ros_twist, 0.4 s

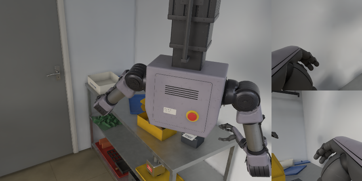R 473 -169 1003, 21 89 -41, 78 11 62, 62, tips 15 8 125, 24 86 126, 5 86 126, -14 86 121, -36 86 110. L 574 325 1165, 41 -50 -76, -56 52 -65, 80, tips 15 1 125, 25 -94 126, 5 -94 125, -15 -94 122, -37 -91 108. Base. Camera -896 -154 1876, 84 35 -43, 39 -92 2

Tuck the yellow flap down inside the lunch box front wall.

right_twist: {linear: {x: 0.000, y: 0.000, z: 0.000}, angular: {x: 0.00, y: 0.00, z: 0.00}}
right_gripper: {position: 0.063}
right_thumb: {thumb_x: 0.000, thumb_y: 0.000, thumb_z: 0.000}
right_index: {index_x: 0.000, index_y: 0.000, index_z: 0.000}
right_middle: {middle_x: 0.000, middle_y: 0.000, middle_z: 0.000}
right_ring: {ring_x: 0.000, ring_y: 0.000, ring_z: 0.000}
right_little: {little_x: 0.000, little_y: 0.000, little_z: 0.000}
left_twist: {linear: {x: 0.000, y: 0.000, z: 0.000}, angular: {x: 0.00, y: 0.00, z: 0.00}}
left_gripper: {position: 0.080}
left_thumb: {thumb_x: 0.000, thumb_y: 0.000, thumb_z: 0.000}
left_index: {index_x: 0.000, index_y: 0.000, index_z: 0.000}
left_middle: {middle_x: 0.000, middle_y: 0.000, middle_z: 0.000}
left_ring: {ring_x: 0.000, ring_y: 0.000, ring_z: 0.000}
left_little: {little_x: 0.000, little_y: 0.000, little_z: 0.000}
cmd_vel: {linear: {x: 0.003, y: -0.226}, angular: {z: 0.191}}
